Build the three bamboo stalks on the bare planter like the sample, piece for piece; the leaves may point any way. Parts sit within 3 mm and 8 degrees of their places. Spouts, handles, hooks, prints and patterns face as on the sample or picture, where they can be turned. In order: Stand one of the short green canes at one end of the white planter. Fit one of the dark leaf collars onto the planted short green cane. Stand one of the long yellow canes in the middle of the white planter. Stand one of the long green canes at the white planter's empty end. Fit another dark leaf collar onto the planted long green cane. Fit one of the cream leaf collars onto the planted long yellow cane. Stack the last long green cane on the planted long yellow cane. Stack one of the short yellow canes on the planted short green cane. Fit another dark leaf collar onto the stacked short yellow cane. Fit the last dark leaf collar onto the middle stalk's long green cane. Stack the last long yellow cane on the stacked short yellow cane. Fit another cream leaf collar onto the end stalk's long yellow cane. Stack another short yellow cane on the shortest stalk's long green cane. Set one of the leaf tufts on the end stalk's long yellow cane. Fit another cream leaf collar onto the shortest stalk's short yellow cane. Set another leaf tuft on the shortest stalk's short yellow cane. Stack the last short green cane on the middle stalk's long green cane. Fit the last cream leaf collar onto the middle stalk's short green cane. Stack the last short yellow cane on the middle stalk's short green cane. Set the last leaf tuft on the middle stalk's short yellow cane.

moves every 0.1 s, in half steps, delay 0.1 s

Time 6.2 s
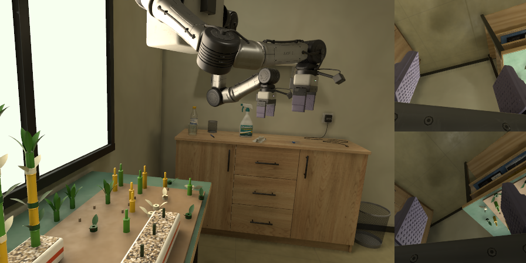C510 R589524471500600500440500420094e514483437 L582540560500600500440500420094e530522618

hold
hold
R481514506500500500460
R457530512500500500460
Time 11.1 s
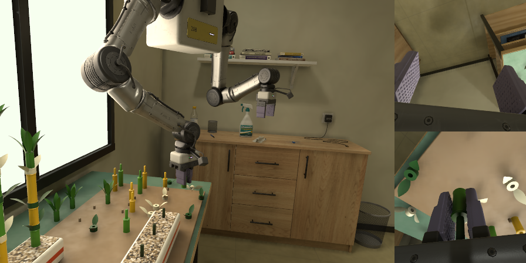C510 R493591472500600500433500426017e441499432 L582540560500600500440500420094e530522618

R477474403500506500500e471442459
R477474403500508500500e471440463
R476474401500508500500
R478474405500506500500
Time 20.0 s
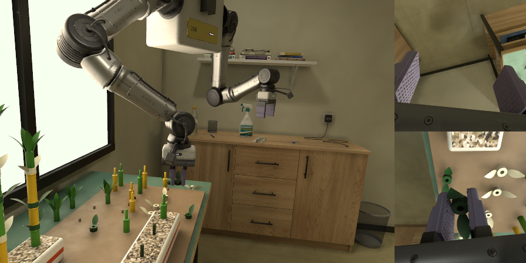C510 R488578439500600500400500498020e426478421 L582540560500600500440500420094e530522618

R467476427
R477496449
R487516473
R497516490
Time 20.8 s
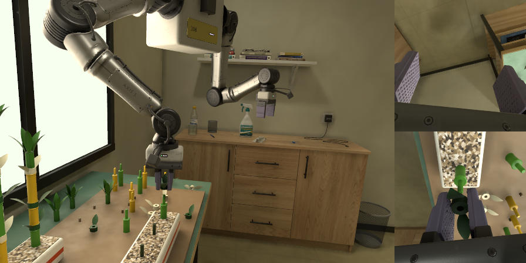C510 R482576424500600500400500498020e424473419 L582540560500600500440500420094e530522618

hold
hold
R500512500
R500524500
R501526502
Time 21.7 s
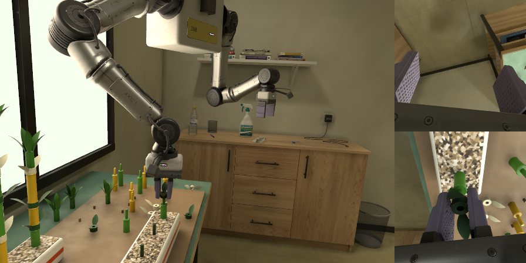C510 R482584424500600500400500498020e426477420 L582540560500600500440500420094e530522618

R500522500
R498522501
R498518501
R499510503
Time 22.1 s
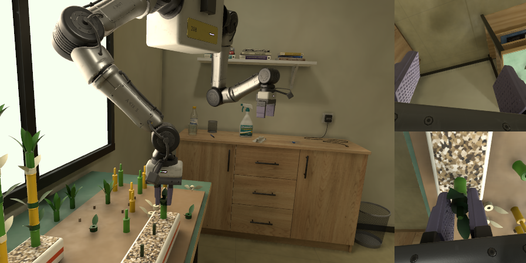C510 R482588424500600500400500498020e428480421 L582540560500600500440500420094e530522618

hold
R499506503
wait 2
R500504500
R500502500500500500511
hold
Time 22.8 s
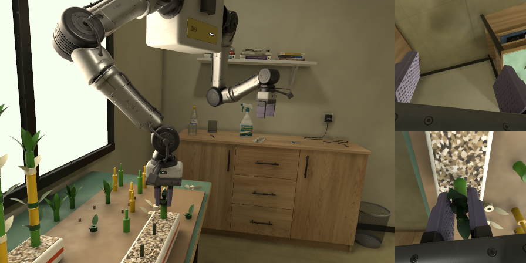C510 R482588424500600500400500498020e428480421 L582540560500600500440500420094e530522618

hold
hold
hold
hold
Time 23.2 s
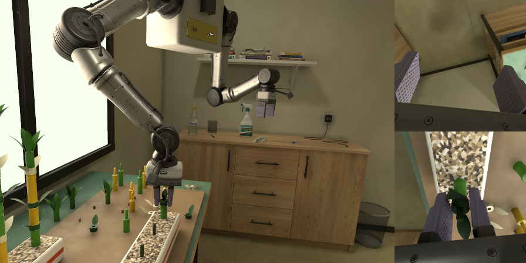C510 R482588424500600500400500498031e428480422 L582540560500600500440500420094e530522618

hold
R502498499
hold
hold
hold
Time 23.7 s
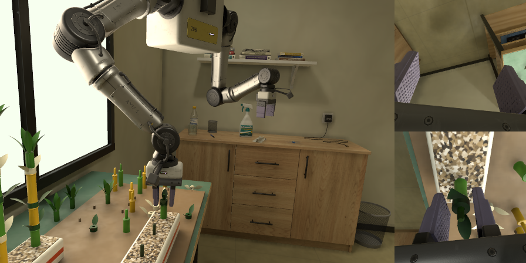C510 R482588424500600500400500498031e428480421 L582540560500600500440500420094e530522618

R498476501
R496450505
R480432522500498500500
R462432548
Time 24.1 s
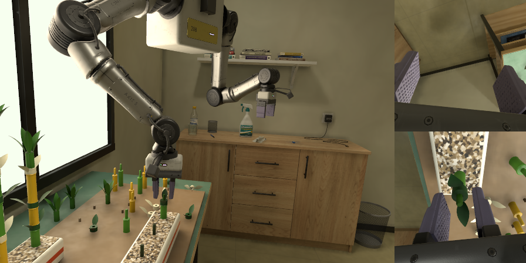C510 R480579426500600500400500497031e424474420 L582540560500600500440500420094e530522618

R446452573500498500500
R438478586500498500500
R433500594500496500500
R433510594
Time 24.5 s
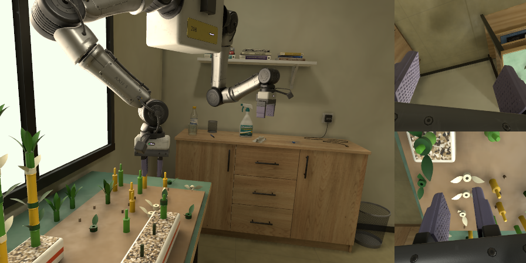C510 R468573443500600499400500495031e415468421 L582540560500600500440500420094e530522618

R433514594503498501500e478508519
R433516594503498501500e481514519
R433516591500496500500
R432516592500496500500
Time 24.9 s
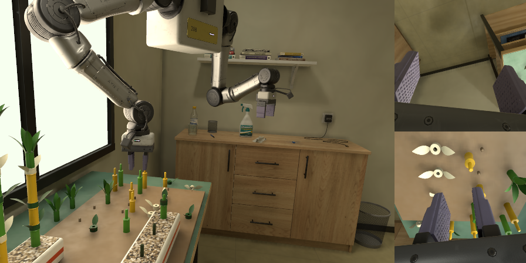C510 R453576463500600500400500493031e410471426 L582540560500600500440500420094e530522618

R433516591
R433516591500498500500
R435516590500496500500
R434518588500496500500e480530543
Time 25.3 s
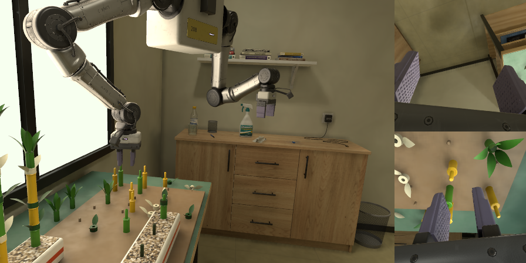C510 R439579483500600500400500491031e404477435 L582540560500600500440500420094e530522618

R437522582e483532544
R444524576500498500500e484532545
R458528557
R473530535
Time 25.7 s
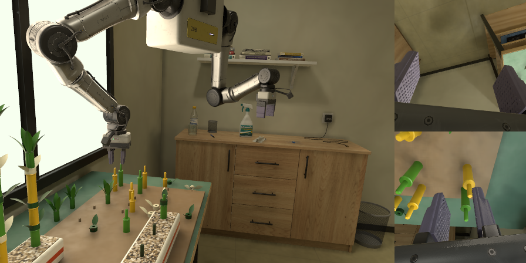C510 R428584497500600500401500489031e401482442 L582540560500600500440500420094e530522618

R490520515
hold
hold
hold
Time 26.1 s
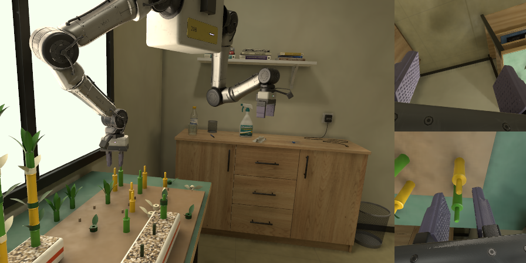C510 R425587500500600500401500489031e400485446 L582540560500600500440500420094e530522618

hold
hold
R499522494500498500500
R500544488
R502558492
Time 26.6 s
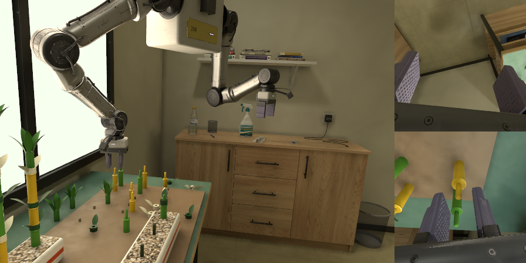C510 R425592499500600500401500488031e401487447 L582540560500600500440500420094e530522618

R502560495501500502469
R501550497
R501534497
R500518500
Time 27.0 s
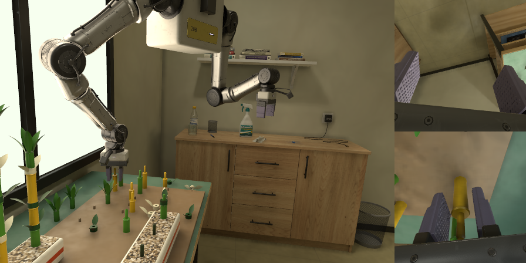C510 R426602498500600500401500488031e403492451 L582540560500600500440500420094e530522618

hold
R500500500
hold
hold
hold
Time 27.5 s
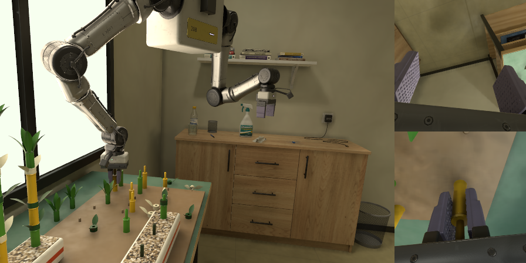C510 R426603498500600500401500488017e404493452 L582540560500600500440500420094e530522618

R500476500e499488485
R501450497e492472473
R508426485e487454459
R516414471e488442449
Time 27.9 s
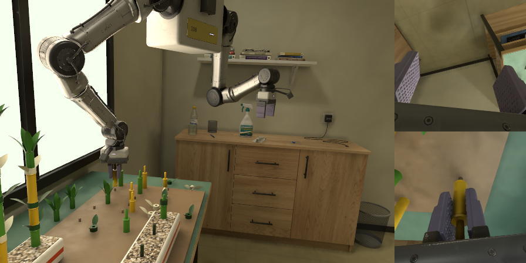C510 R426594497499600500401499488017e403488446 L582540560500600500440500420094e530522618

R529420448
R540436426499502498500
R548456412
R551472406500502500500
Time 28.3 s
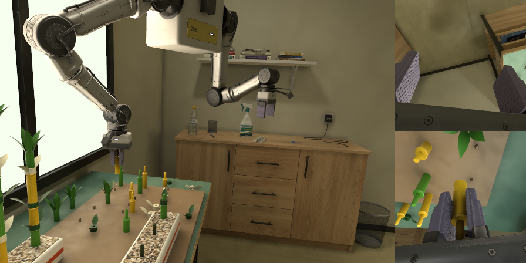C510 R433580486500600500401500489017e402478437 L582540560500600500440500420094e530522618

R555484404500504500500
R555490404
R552494403500502500500
R553494401500502500500
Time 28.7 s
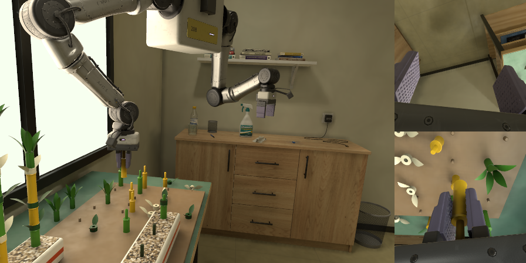C510 R445577462500600500400500491017e407468427 L582540560500600500440500420094e530522618

R554494402500504500500e525478471
R552494403e526480472
R553494405499502498500
R552492403
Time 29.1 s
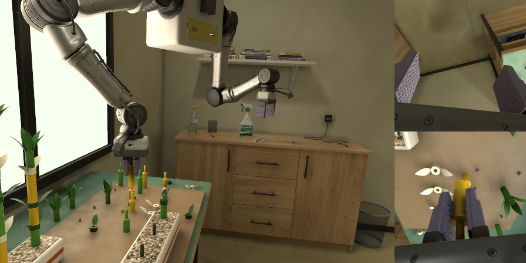C510 R455576444500600500400500493017e411464422 L582540560500600500440500420094e530522618

R552492403500502500500
R552494403498504501500
R553496405
R552496408500502500500
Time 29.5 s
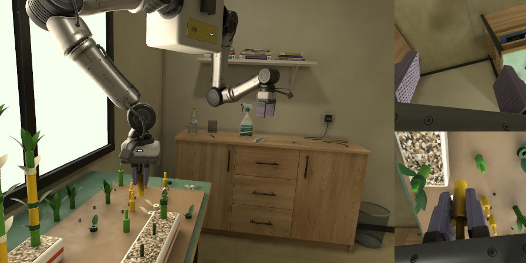C510 R468574421500600500400500495017e417464418 L582540560500600500440500420094e530522618

R549500414500502500500
R544506422500502500500
R531518444500502500500
R517526468
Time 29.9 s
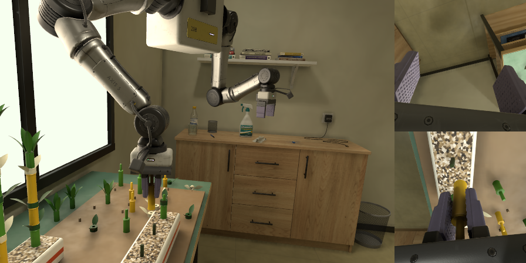C510 R477575406500600500400500497017e423467417 L582540560500600500440500420094e530522618

R505520488
hold
hold
hold
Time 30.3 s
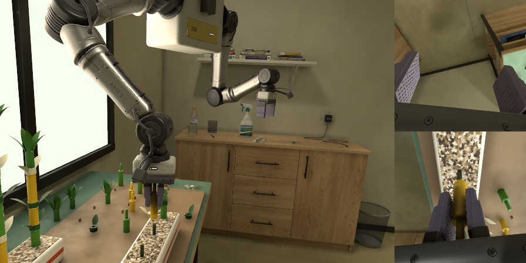C510 R478578403500600500400500497017e426470417 L582540560500600500440500420094e530522618

hold
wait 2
R501514502
R503526501
R503528501
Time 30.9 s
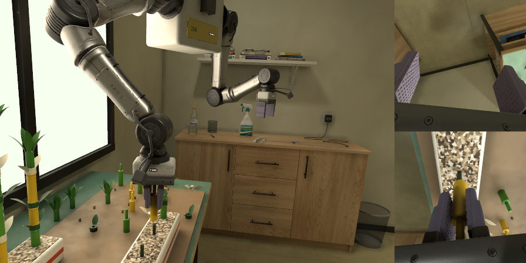C510 R478581403500600500400500497017e427473417 L582540560500600500440500420094e530522618

R500522500
R498520501
R499522503e514512501
R499526503
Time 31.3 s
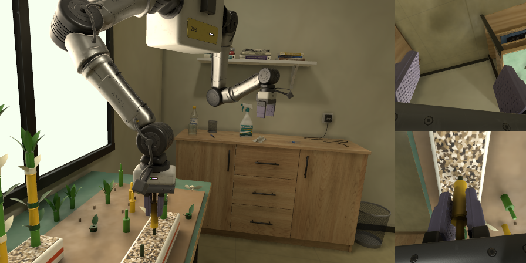C510 R479585403500600500400500497017e429475418 L582540560500600500440500420094e530522618

R499528503
R498530505
R498526505
R498518505
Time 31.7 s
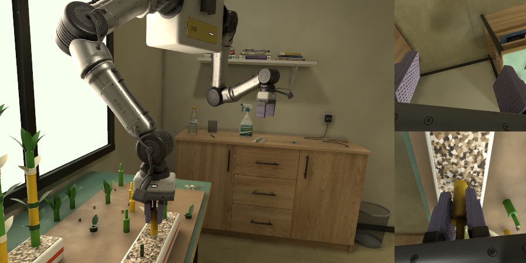C510 R479589403500600500400500497017e431478419 L582540560500600500440500420094e530521618

hold
hold
R497508504
R499504503500500500511
R501502502
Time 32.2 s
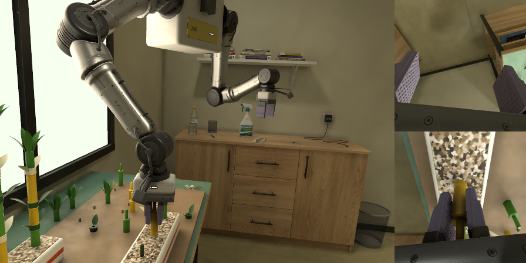C510 R479589403500600500400500497017e431478419 L582540560500600500440500420094e530522618

hold
hold
hold
hold
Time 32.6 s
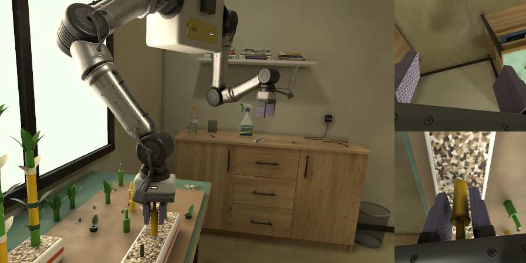C510 R479590403500600500400500497028e431479419 L582540560500600500440500420094e530522618

hold
hold
R500478500
R498454501
R495426503
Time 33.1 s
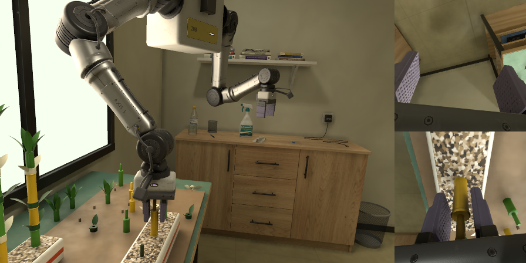C510 R479585404500600500400500497028e429475418 L582540560500600500440500420094e530522618

R493410513
R486408533
R475422555500498500504
R464448576
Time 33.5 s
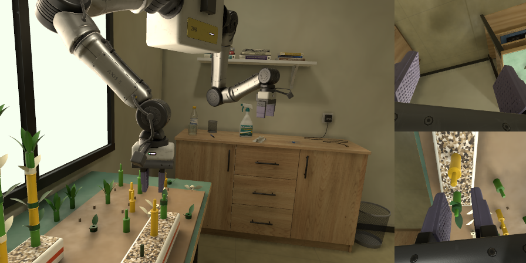C510 R475566410500600499400500497028e419461416 L582540560500600500440500420094e530522618

R459474588
R457496596503498501500
R456510599
R455518597500498500500
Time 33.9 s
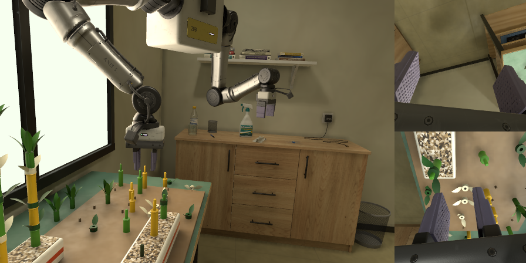C510 R468564427500600500400500495032e414456417 L582540560500600500440500420094e530522618

R457520596500498500500
R457522596
R456522595500498500500e493526513
R456520595500496500500
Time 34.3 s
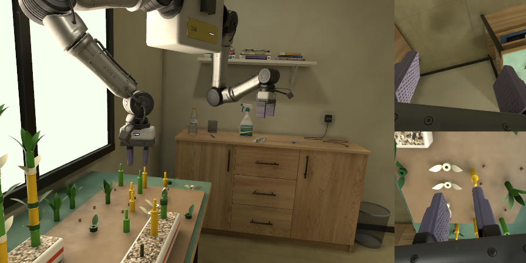C510 R457569450500600499400500494032e411461421 L582540560500600500440500420094e530522618

R458520594
R457520596
R457520596502498499500
R456520595
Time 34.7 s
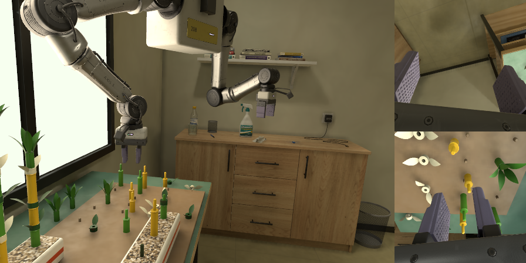C510 R447573471500600500400500492032e408470427 L582540560500600500440500420094e530522618

R456522595500498500500
R457522596
R456520595501496502500e489548547
R457520592e492546548
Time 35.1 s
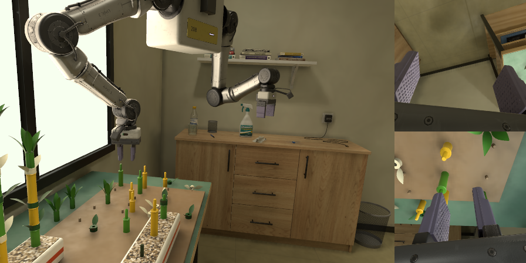C510 R439577489500600500400500491032e405477434 L582540560500600500440500420094e530522618

R459522588500498500500e490546553
R462526585
R464530576500498500500
R475532555
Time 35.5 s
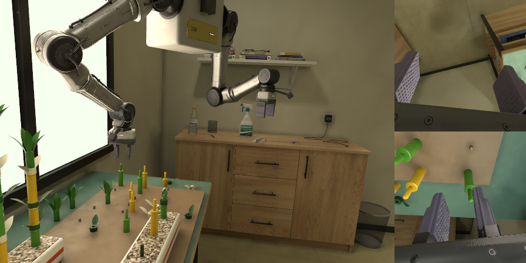C510 R429583509500600500401500489032e402489448 L582540560500600500440500420094e530522618

R484530534
R494518515
hold
hold
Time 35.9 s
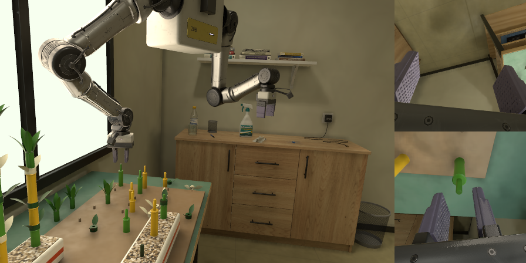C510 R427587514500600500401500489032e402492453 L582540560500600500440500420094e530522618

hold
hold
R502522495
R500544488
R501558490e519524510
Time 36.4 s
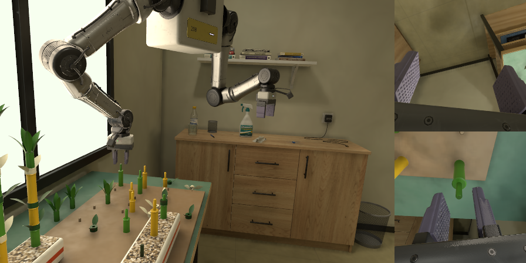C510 R428592513500600500401500489032e403494454 L582540560500600500440500420094e530522618

R501562493500500500468e524528514
R503552496
R499534498
R499516498
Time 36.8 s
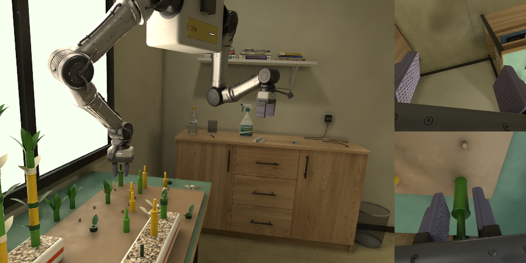C510 R428602512500600500401500489031e407499457 L582540560500600500440500420094e530521618

hold
hold
R500500500
hold
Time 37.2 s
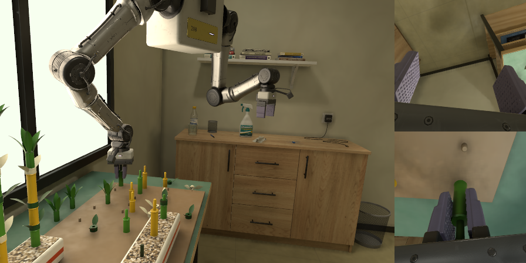C510 R428603511500600500401500489017e407499457 L582540560500600500440500420094e530521618

hold
R500476500
R502452495
R509434470
R520430444e493450438
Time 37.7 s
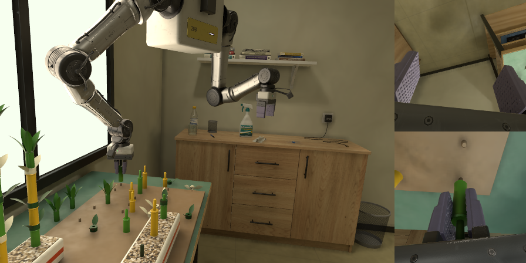C510 R428594509500600500401500489017e405494452 L582540560500600500440500420094e530521618

R529442418e504448427
R535460406500502500500e510448431
R539474399
R539482397500502500500
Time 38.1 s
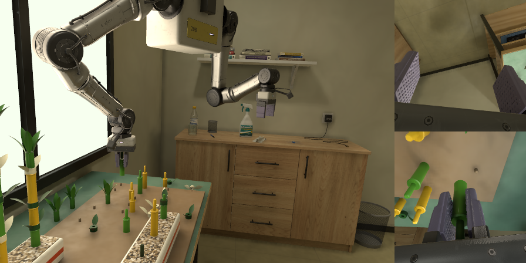C510 R436584490500600500401500490017e406483438 L582540560500600500440500420094e530522618

R538488395500502500500
R538490395
R537488396500502500500
R537488396
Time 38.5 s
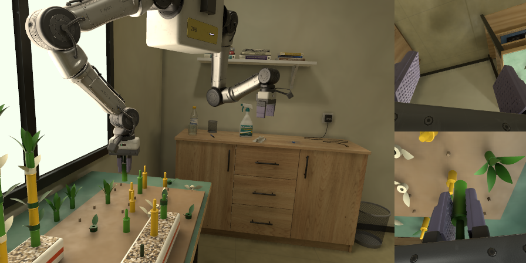C510 R444582468500600500400500491017e409473428 L582540560500600500440500420094e530522618

R538488395497504499500
R538490395e521466468
R538490398500502500500
R538488395
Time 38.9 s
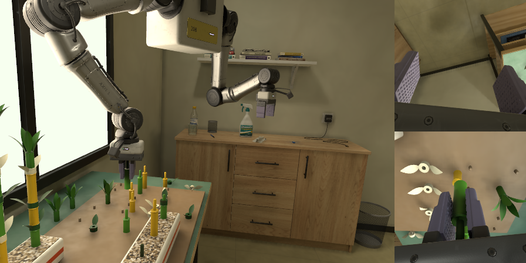C510 R452580446500600500400500493017e413466421 L582540560500600500440500420094e530522618

R535488397500502500500
R538488398
R538488398500502500500
R538490398500502500500
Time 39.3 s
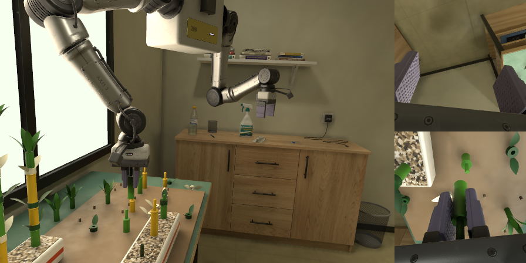C510 R460577423500600500400500494017e417462418 L582540560500600500440500420094e530522618

R537490396498502501500
R538488398498502501500
R538490398500502500500
R537492400500502500500
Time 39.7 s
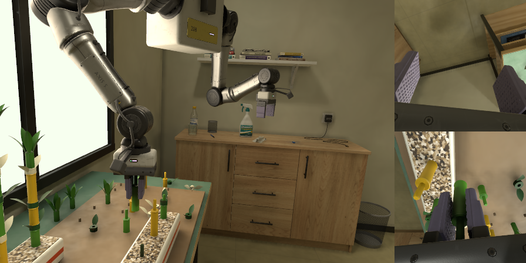C510 R468575401500600500400500496017e422462415 L582540560500600500440500420094e530522618

R537496405
R531502415500502500500
R521514438
R511524466
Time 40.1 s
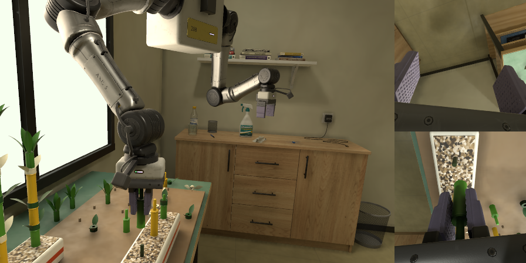C510 R475575383500600500400500497017e430468414 L582540560500600500440500420094e530522618

R505520488e521514497
hold
R499500498
hold
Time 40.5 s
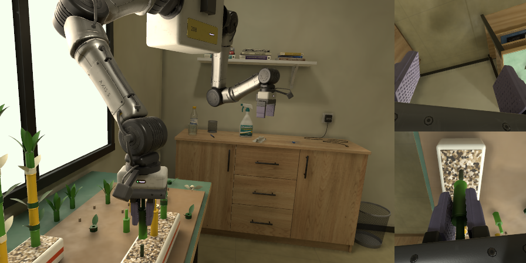C510 R476578382500600500400500497017e433470414 L582540560500600500440500420094e530522618

hold
R500500500
hold
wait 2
R500512500
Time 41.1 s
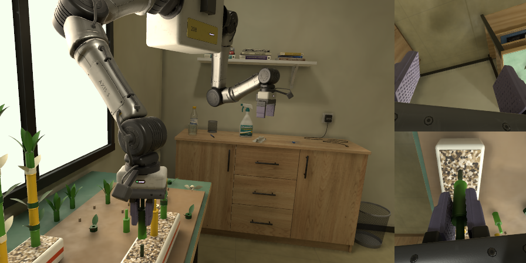C510 R475578382500600500400500497017e433470414 L582540560500600500440500420094e530522618

R499524498
R500528500
R502522499
R500520500
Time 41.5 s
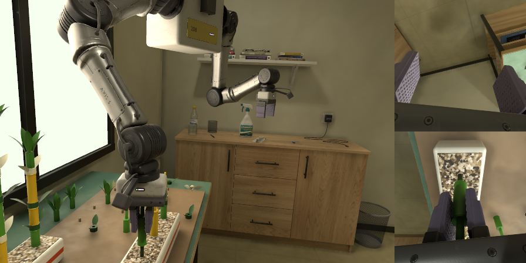C510 R475583381500600500400500497017e435473415 L582540560500600500440500420094e530522618

R499524503
R499528503
R500530504
R498530505
